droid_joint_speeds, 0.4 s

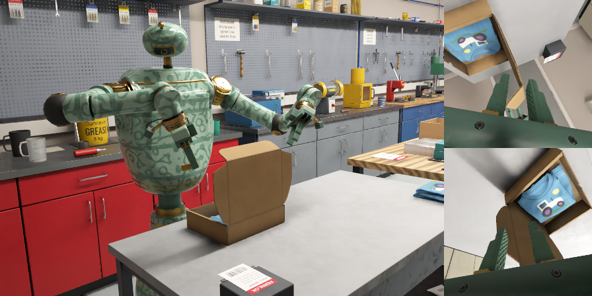R joints 92 56 -83 113 121 -87 22, 455 -190 264, 11 35 -93, -86 50 8, 31. L joints 44 45 -21 103 122 -100 -50, 500 207 283, 23 -72 -66, 82 -22 52, 25. Torso joints 384. Base. Camera 1384 -855 525, -75 63 -19, 65 76 -4

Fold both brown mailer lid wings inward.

[-0.14, -0.12, 0.16, -0.43, 0.24, -0.05, -0.88, 0.74, 0.43, 0.03, -0.45, -0.19, 0.11, -0.25, 0.71, 0.77, 0.000, 0.000, 0.000, 0.000]
